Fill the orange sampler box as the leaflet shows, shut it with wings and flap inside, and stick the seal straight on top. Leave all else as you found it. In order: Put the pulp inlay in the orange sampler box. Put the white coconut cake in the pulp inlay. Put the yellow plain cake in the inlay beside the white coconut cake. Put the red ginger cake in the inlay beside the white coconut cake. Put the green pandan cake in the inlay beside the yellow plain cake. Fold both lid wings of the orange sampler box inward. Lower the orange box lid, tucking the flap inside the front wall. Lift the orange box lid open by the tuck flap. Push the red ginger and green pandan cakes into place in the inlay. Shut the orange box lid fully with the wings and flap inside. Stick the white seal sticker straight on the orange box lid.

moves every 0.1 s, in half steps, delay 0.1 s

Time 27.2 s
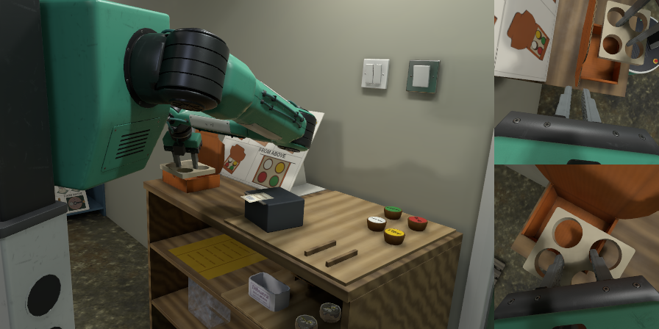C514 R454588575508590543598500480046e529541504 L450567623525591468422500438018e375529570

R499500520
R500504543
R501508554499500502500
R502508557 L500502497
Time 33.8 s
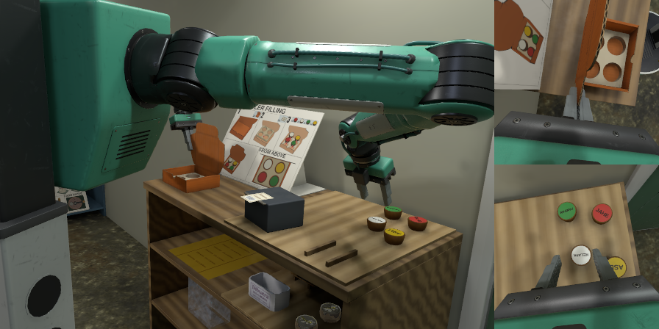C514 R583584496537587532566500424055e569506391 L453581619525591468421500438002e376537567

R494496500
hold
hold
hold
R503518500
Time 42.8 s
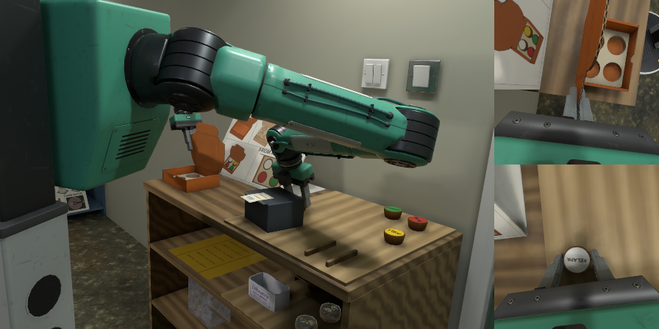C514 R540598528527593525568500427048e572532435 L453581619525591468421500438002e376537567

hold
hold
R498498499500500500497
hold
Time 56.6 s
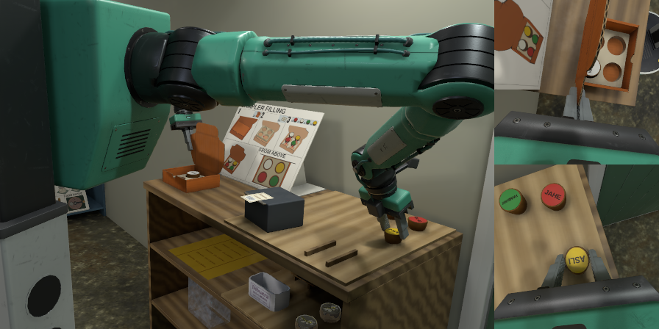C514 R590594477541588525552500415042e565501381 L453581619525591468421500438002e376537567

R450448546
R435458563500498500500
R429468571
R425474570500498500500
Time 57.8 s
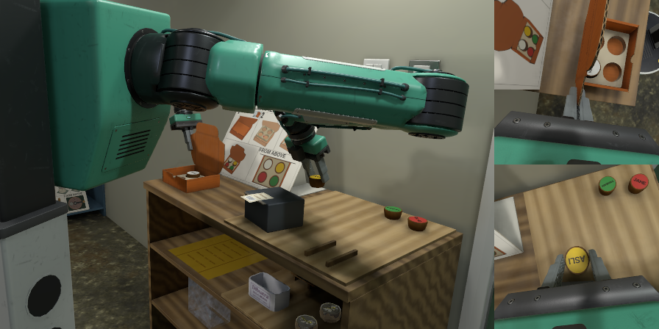C514 R545575517540588526556499417042e575518430 L453581619525591468421500438002e376537567

R406488548500496500500
R405492550500496500500
R408496553502496501500
R409502554502496501500
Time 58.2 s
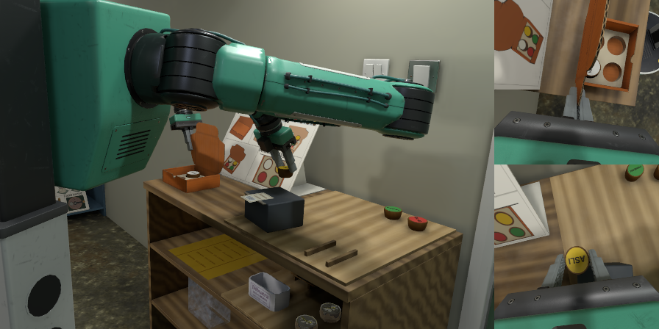C514 R527573527540588527558498419042e572522448 L453581619525591468421500438002e376537567

R412504556500496500500e455520609
R415508562500496500500e447518605
R419508567e442520598
R420512569502496501500e439518590
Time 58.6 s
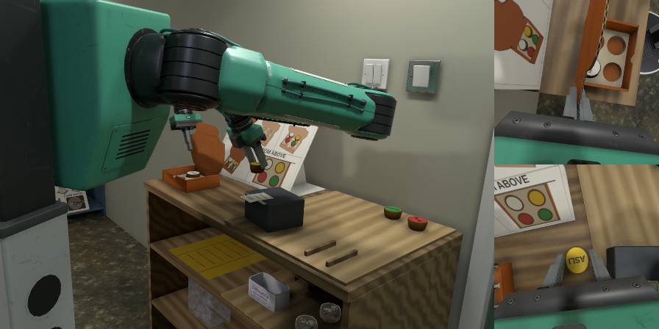C514 R508574540539588528561499421042e563527471 L453581619525591468421500438002e376537567

R425512570503496500500e437514583
R428512572
R428512575502496501500
R429512576
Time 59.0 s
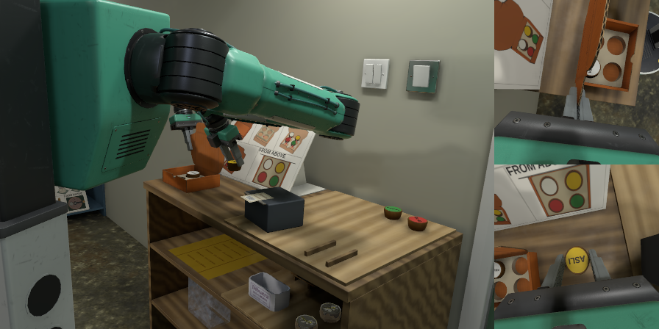C514 R490578558538588529562499422042e545531494 L453581619525591468421500438002e376537567

R431514578
R434514577503496500500
R435514576
R444516568
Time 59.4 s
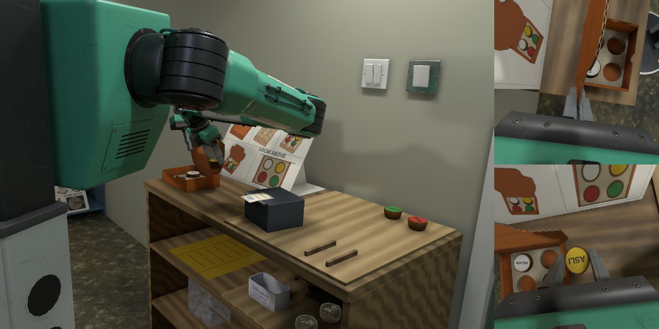C514 R475581576537588531564500423042e528532507 L453581619525591468421500438002e376537567

R456520560
R475526544500498500500
R490530531
R501520514
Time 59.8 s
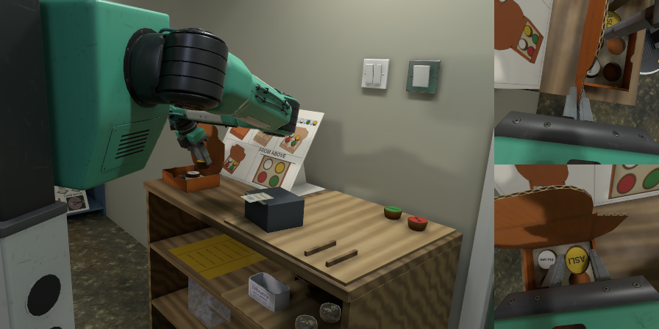C514 R466586587537588531565499424042e519533512 L453581619525591468421500438002e376537567

hold
hold
hold
hold
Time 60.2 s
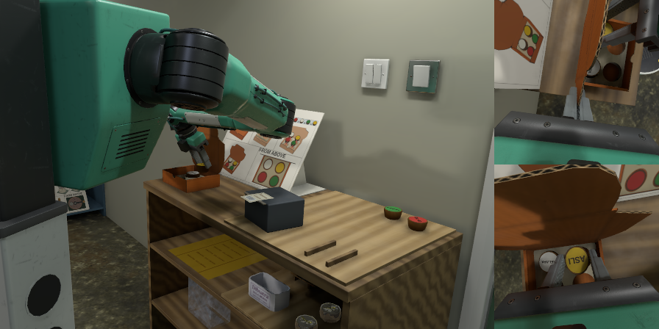C514 R466588589537588531565500424042e517535513 L453581619525591468421500438002e376537567

hold
hold
R504498495
hold
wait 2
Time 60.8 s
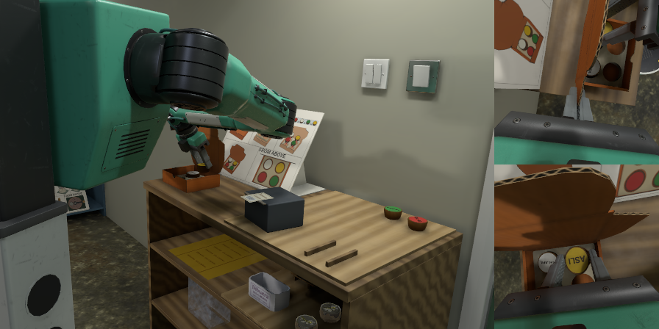C514 R467588589537588531565500424042e518535512 L453581619525591468421500438002e376537567

R500514497
R501528498503500500500
R501532498
R501530498
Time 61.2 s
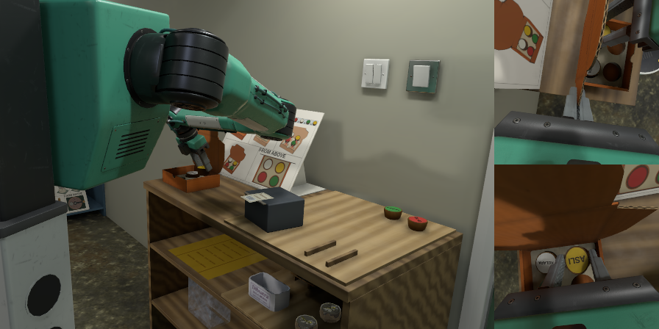C514 R467593589537587532565501424042e517537512 L453581619525591468421500438002e376537567

R500528497
R500524497
R500514497
R500502497500500500509
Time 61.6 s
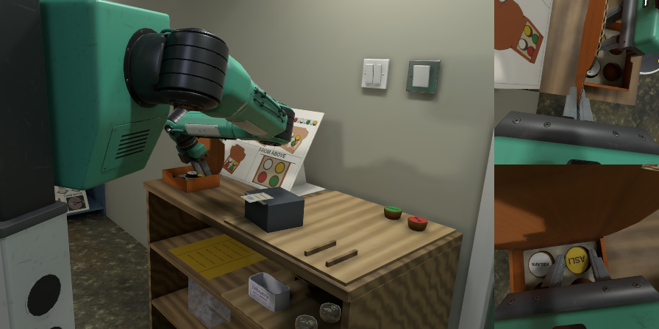C514 R467598589537587532565500424042e517539511 L453581619525591468421500438002e376537567

hold
hold
R501498498
hold
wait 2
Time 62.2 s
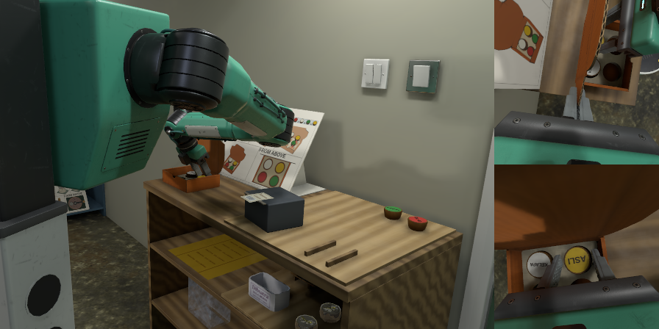C514 R467599589537587532565500424051e517540511 L453581619525591468421500438002e376537567

R500474497
R504450493
R518446470
R534456445497500500500
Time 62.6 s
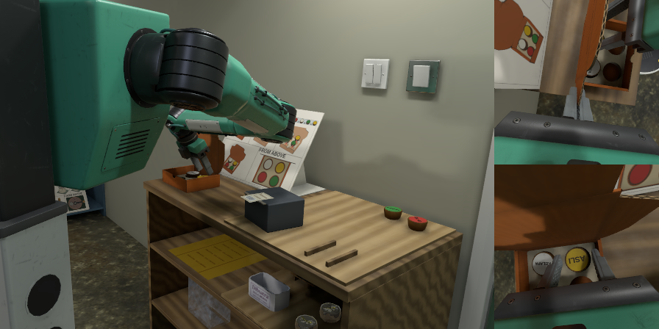C514 R468591587537587532565500424051e520536511 L453581619525591468421500438002e376537567

R548466425e568484466
R557474415497502500500
R564478413
R569480417497502500506
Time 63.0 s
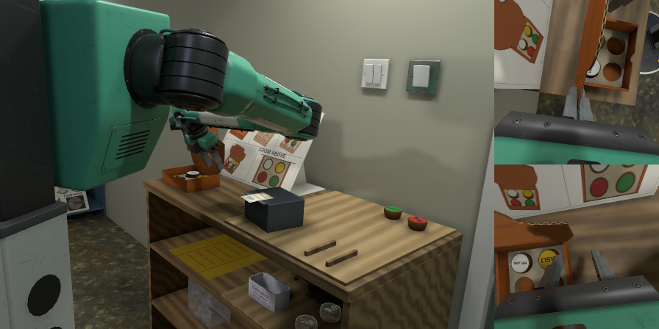C514 R478585572537588531565500424051e532534504 L453581619525591468421500438002e376537567

R575482422
R580484429497502500500
R586488434
R589490439496502499500
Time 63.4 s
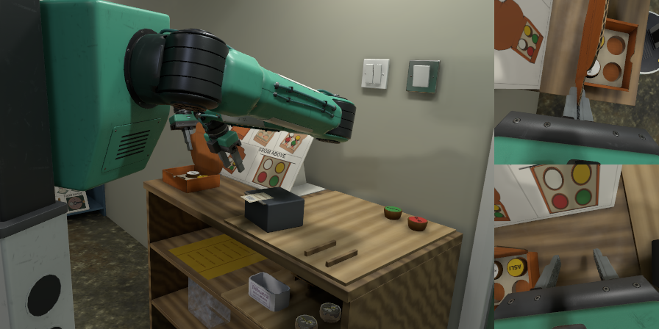C514 R495582556537588529564499423057e549532489 L453581619525591468421500438002e376537567

R592492445e559478419
R595492450e557474412
R596494456e551476409
R596496458499502502500
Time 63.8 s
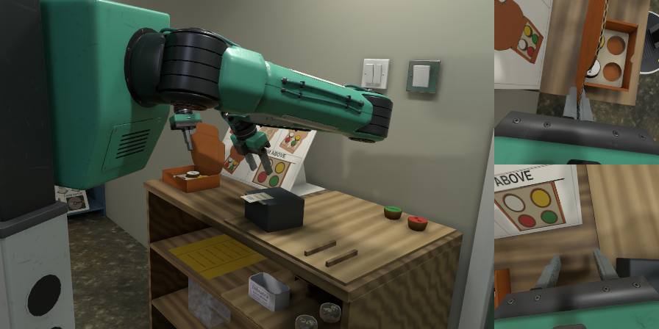C514 R518580543537589528563497423057e566526465 L453581619525591468421500438002e376537567

R599498461
R599498464
R601500465498502499500
R599500464
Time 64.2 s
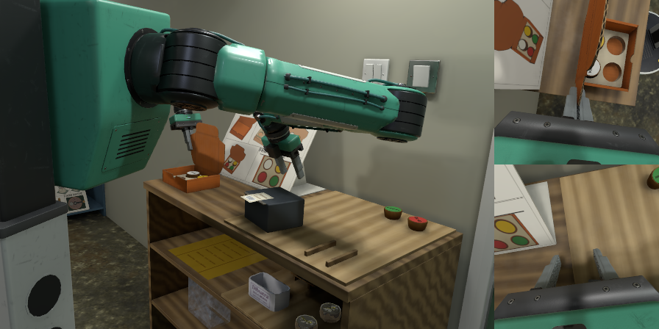C514 R538580536537589527563498422057e572523449 L453581619525591468421500438002e376537567

R599500464499502502500e514476425
R598502465e510476430
R600502467500502500500e506480434
R598504463500502500500
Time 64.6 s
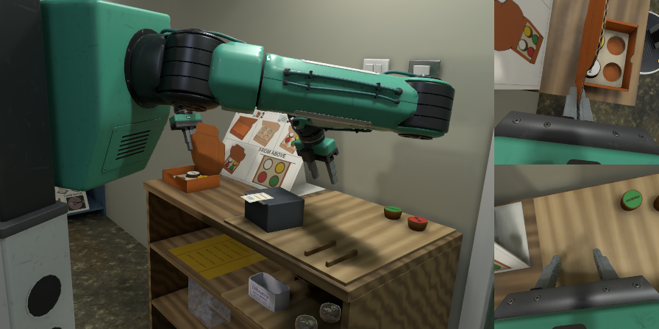C514 R563581527536590525562497421057e575517427 L453581619525591468421500438002e376537567

R595504460502502501500
R595504457
R594504454500502500500
R591502452500502500500
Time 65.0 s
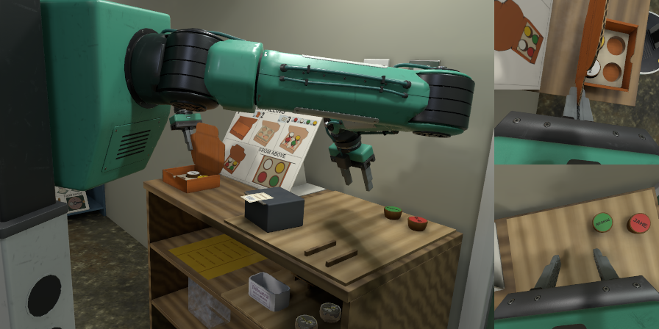C514 R584583518536590525561498421057e575514413 L453581619525591468421500438002e376537567

R590504448502504501500
R588504444
R583504442502502501500
R577504444500502503500
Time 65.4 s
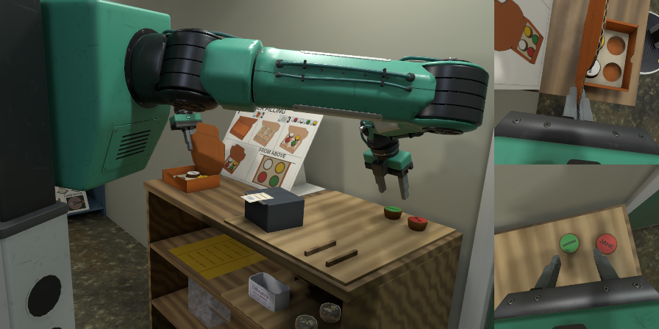C514 R602584508535590525559499419057e573511405 L453581619525591468421500438002e376537567

R560502454
R540500469500502500500
R518498482
R502498494
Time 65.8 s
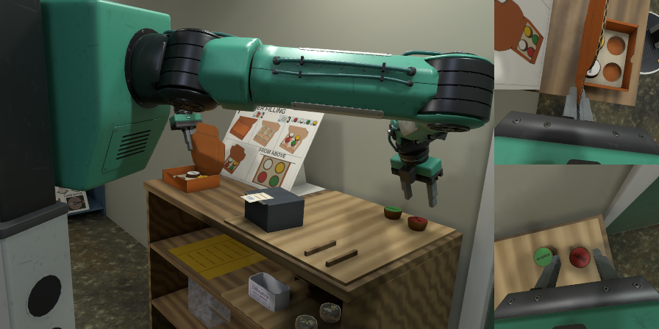C514 R614585499534591525558500419057e572509398 L453581619525591468421500438002e376537567

hold
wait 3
R496496499
R494496500
R494496500
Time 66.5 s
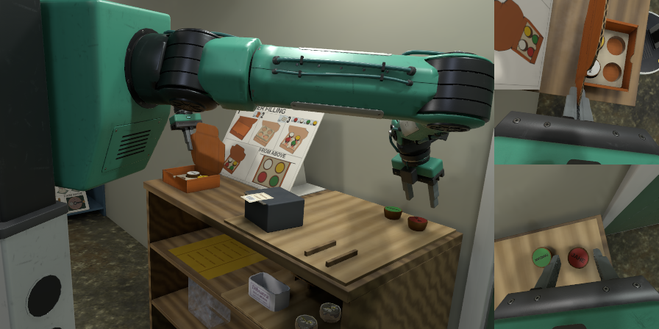C514 R614585499534591525558500419057e572509398 L453581619525591468421500438002e376537567

hold
hold
R498516499
R498536499
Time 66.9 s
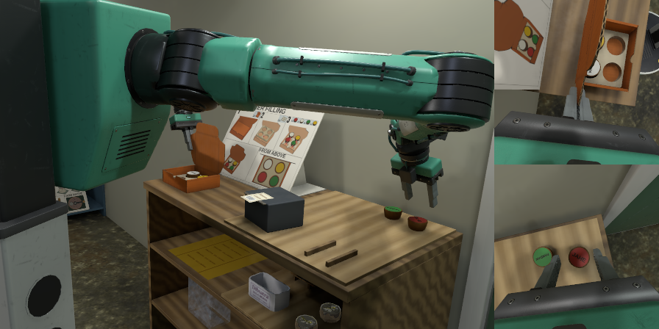C514 R613585499534591525558500419057e572509399 L453581619525591468421500438002e376537567

R498544499
R497542497
R497534497
R497526497
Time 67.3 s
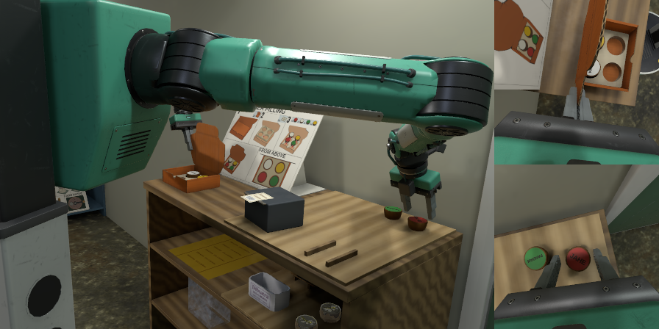C514 R613595499534591525558500419057e572512401 L453581619525591468421500438002e376537567

R497514497
hold
hold
R498496499501500498497
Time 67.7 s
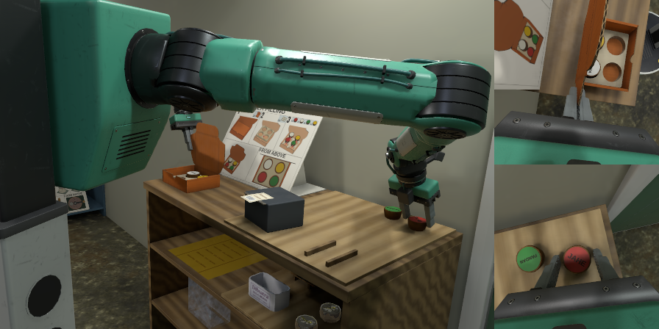C514 R613598499534591525558500419057e572512402 L453581619525591468421500438002e376537567

hold
R497498500
hold
hold
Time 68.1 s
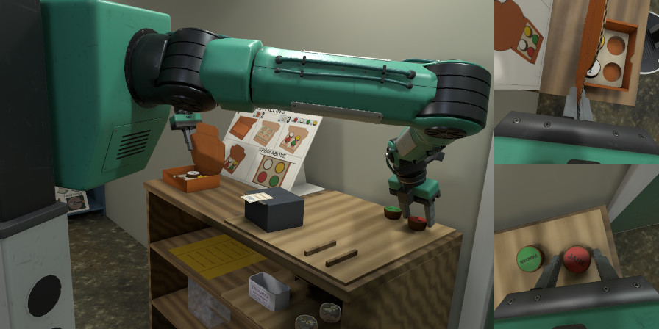C514 R613598499535590525558500419057e572512402 L453581619525591468421500438002e376537567

hold
R498496499498500499497
hold
R498496499500500500497
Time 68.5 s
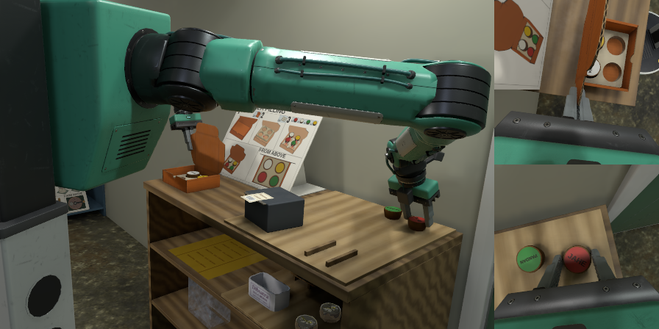C514 R613598499535590525558500419051e573512402 L453581619525591468421500438002e376537567

hold
R498498499500500500497
hold
hold
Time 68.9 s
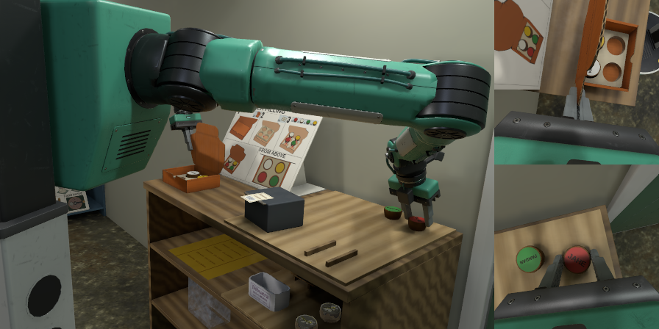C514 R613598499535590525558500419047e573512402 L453581619525591468421500438002e376537567

R497498500500500500497
hold
hold
R498498499500500500497
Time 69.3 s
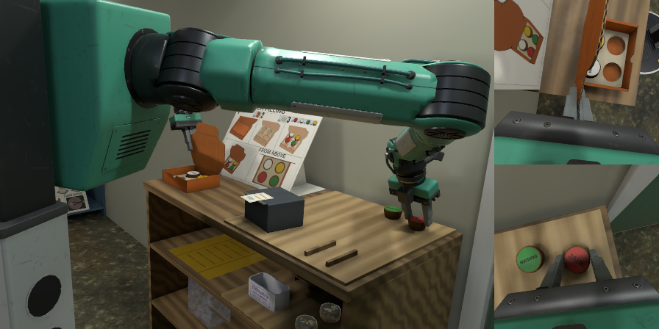C514 R613598499535591524558500419044e573512402 L453581619525591468421500438002e376537567

hold
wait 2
R496470499500500500497
R490446502500500500496
R459442515500500500509
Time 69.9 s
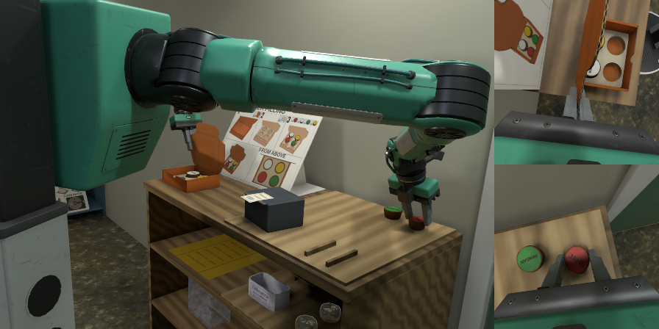C514 R613596499535591524558500419042e572512401 L453581619525591468421500438002e376537567

R424454530500498500500
R405468540e508502525
R399478545500498500500e508504533
R397482546
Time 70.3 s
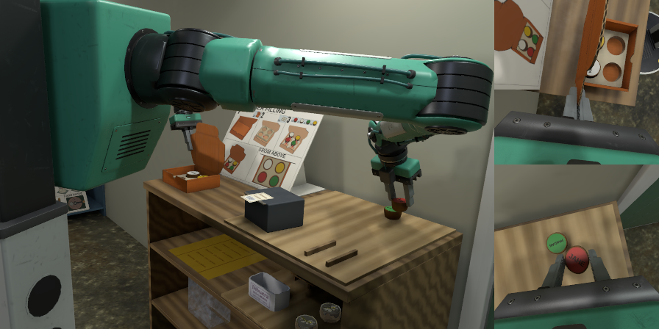C514 R597586506534591525559500419042e573511404 L453581619525591468421500438002e376537567

R399484545500498500500
R399486545500496500500
R397486546
R397486546500498500500
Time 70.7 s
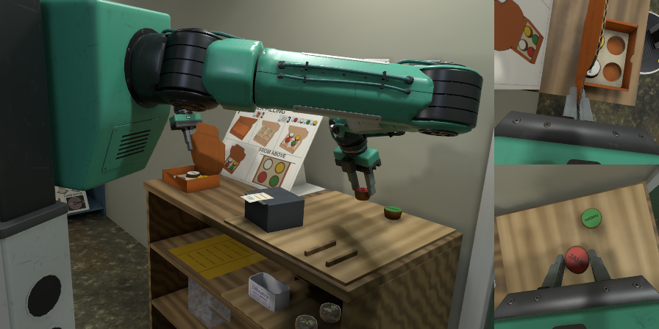C514 R578583515534591525560499420042e574513411 L453581619525591468421500438002e376537567

R399486548500496500500e503516579
R397490549e501516585
R399490550500498500500e496522591
R402492550500496500500e489524596
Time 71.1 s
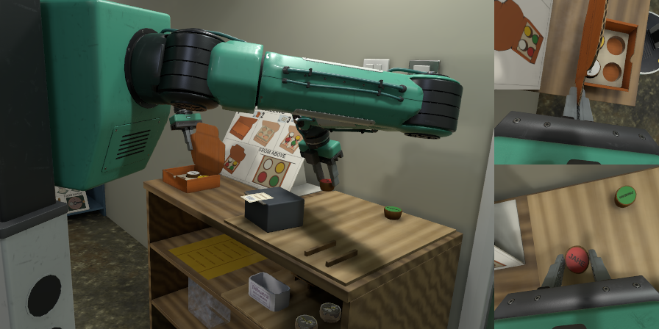C514 R553581527534590526562499422042e575519433 L453581619525591468421500438002e376537567

R400494552e484522599
R400496552500498500500e477522604
R402496553500496500500e470524603
R401498555e463522605
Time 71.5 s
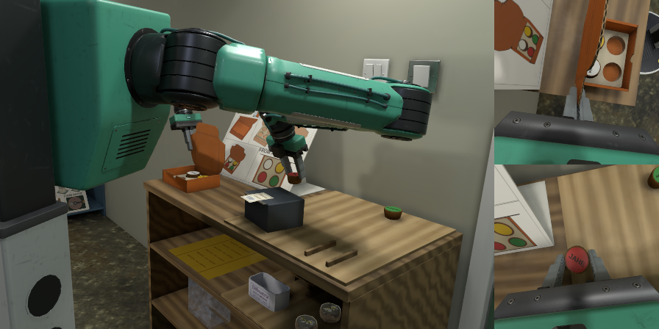C514 R535580538533590527563499423042e572522449 L453581619525591468421500438002e376537567

R401500555502498501500e457518603
R401500555502496501500
R401500555
R404502554500498500500
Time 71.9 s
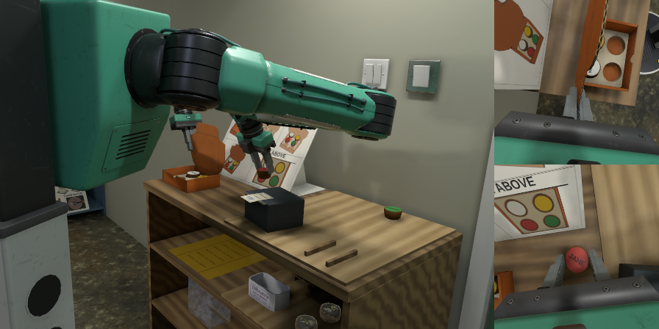C514 R513581550532591528565500424042e563527471 L453581619525591468421500438002e376537567

R402502553500498500500
R402502553500496500500
R402502553e424508580
R402502553502498501500e419504576
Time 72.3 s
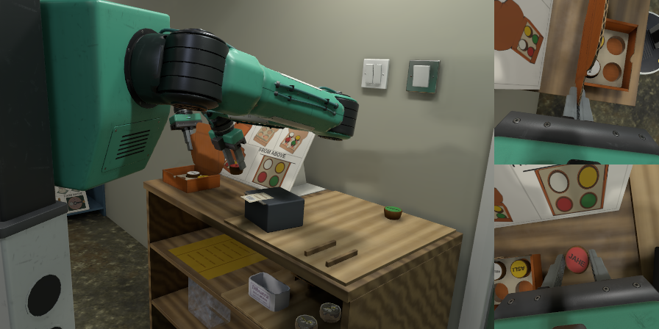C514 R492582563532591528567499426042e548531491 L453581619525591468421500438002e376537567

R403502551502496501500
R403502551
R403502551501498498500
R402502550501498498500
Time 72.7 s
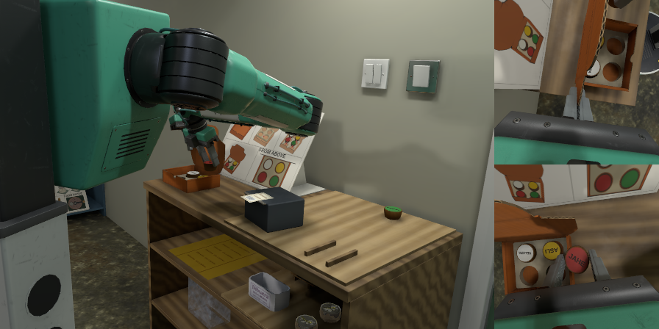C514 R468583576531591529568500427042e525532510 L453581619525591468421500438002e376537567

R405502550502496501500
R413506549
R430512545
R458522537
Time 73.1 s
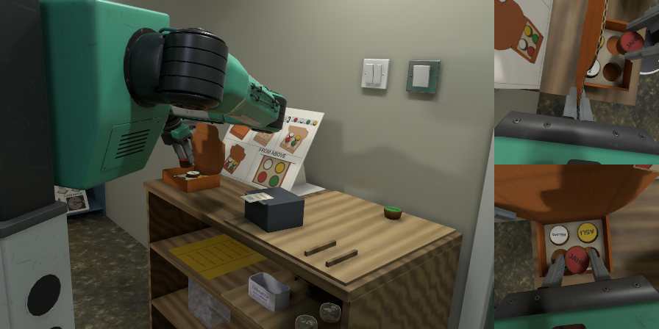C514 R450584587531591529569500428042e509532517 L453581619525591468421500438002e376537567

R484528528
R500518516
hold
R503498497
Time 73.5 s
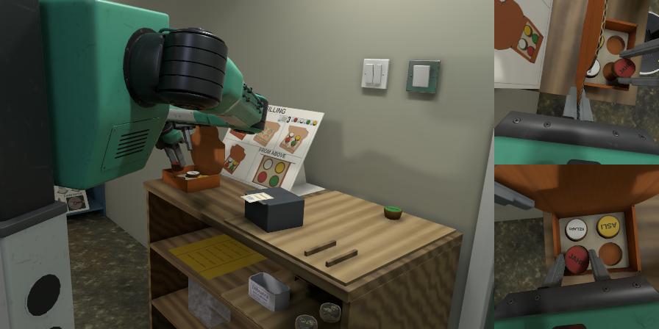C514 R444589593531591529570500428042e500533519 L453581619525591468421500438002e376537567

hold
hold
hold
R503498497
R505498497
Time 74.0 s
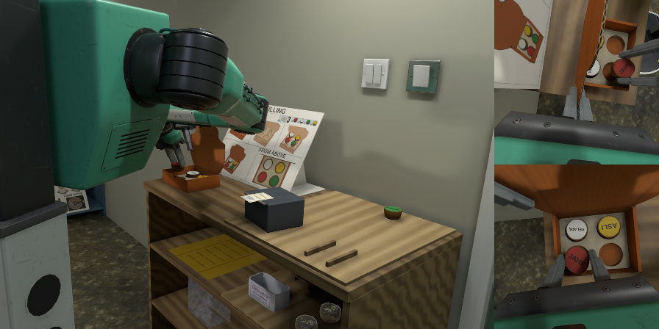C514 R444589593530591530570500428042e500533519 L453581619525591468421500438002e376537567

hold
hold
hold
R497512497500498500500
R497528497500496500500
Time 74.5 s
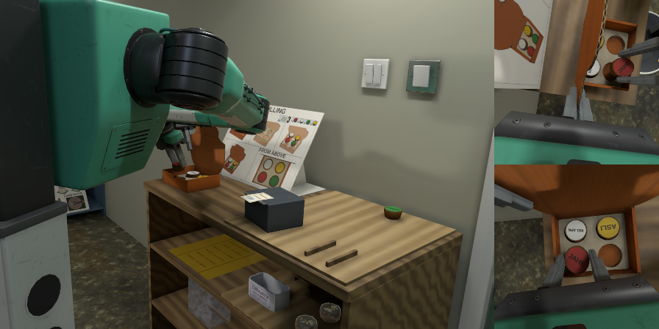C514 R445589593530591530570500428042e501534519 L453581619525591468421500438002e376537567

R498532499
R501528498
R500526497
R501524496
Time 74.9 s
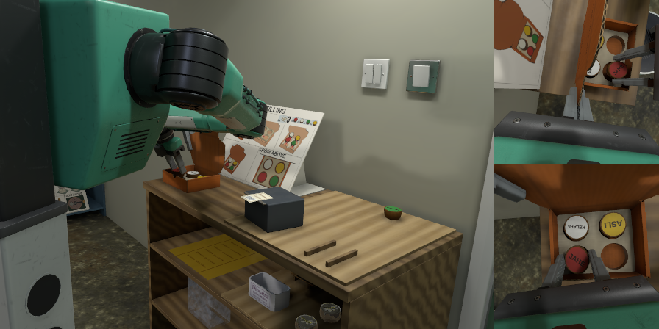C514 R444597593530591530571500430042e499537518 L453581619525591468421500438002e376537567

R503512497
R501502498501500498509
hold
hold
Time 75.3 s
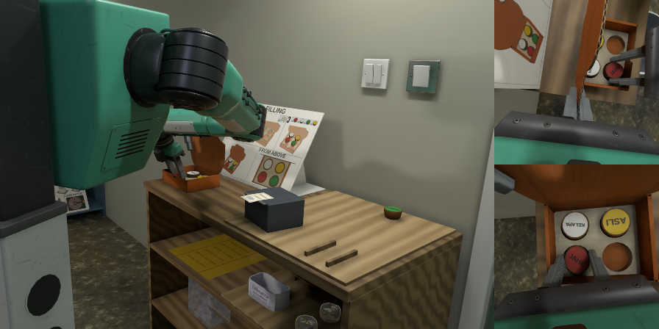C514 R444599593530590530571500430051e499538518 L453581619525591468421500438002e376537567

hold
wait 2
R501474496
R505450494
R527446481
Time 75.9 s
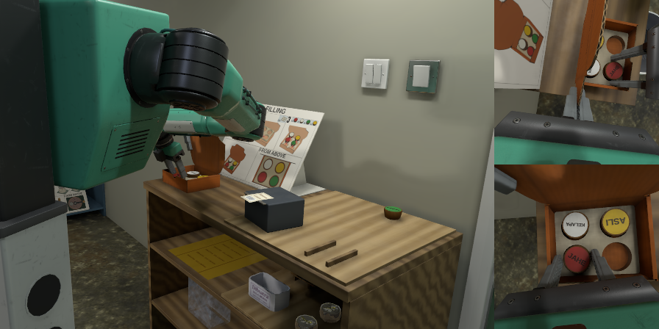C514 R444597593530590530571500430051e499537518 L453581619525591468421500438002e376537567

R550458464
R573468449
R585478441501500498500
R590484438
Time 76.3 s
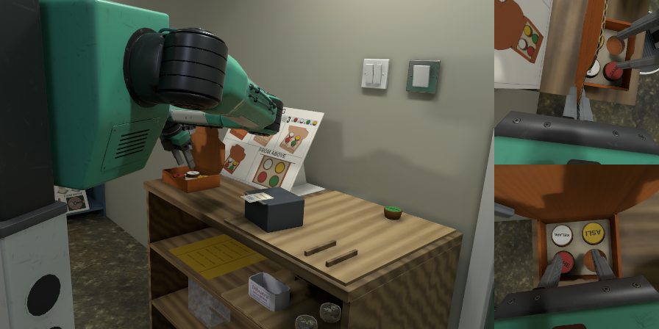C514 R456587585530590531571500430051e518533513 L453581619525591468421500438002e376537567

R590486438501500498506
R592486439
R593488443
R594490446500502497500
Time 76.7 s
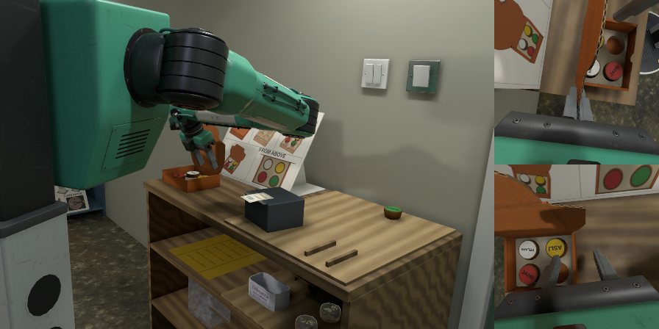C514 R473585573531589532571501430057e533532504 L453581619525591468421500438002e376537567

R594492449e574486435
R597494451e574482429
R597496454501500498500e568484424
R599498455e565484418
